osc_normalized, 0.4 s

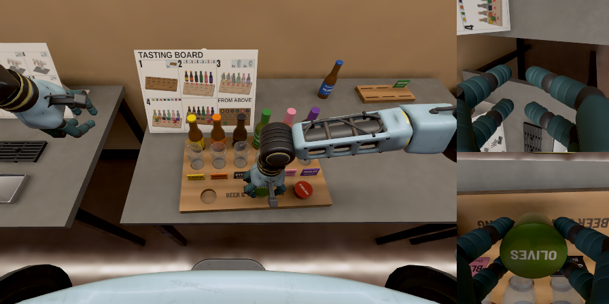R 346 -97 922, -1 -2 -100, -3 100 -2, 35, tips 19 -25 130, 19 26 131, -19 26 131, -19 -25 131. L 421 331 1124, 39 0 -92, -92 0 -39, 12, tips 19 1 128, 19 -27 131, -19 -27 131, -19 0 125. Base. Head 0 57. Camera 123 1 1467, 54 0 -84, 0 -100 0

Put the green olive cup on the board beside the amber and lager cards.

[0.011, 0.571, -0.073, 0.006, -0.001, 0.018, 0.64, 0.000, 0.000, 0.000, 0.006, -0.007, -0.006, 0.006, -0.001, 0.000, 0.006, 0.005, 0.000, 0.000, 0.002, -0.001, 0.000, 0.000, 0.000, 0.78, 0.000, 0.000, 0.000, 0.000, 0.000, 0.000, 0.000, 0.000, 0.000, 0.000, 0.000, 0.000, 0.000, 0.000, 0.000, 0.000, 0.000]
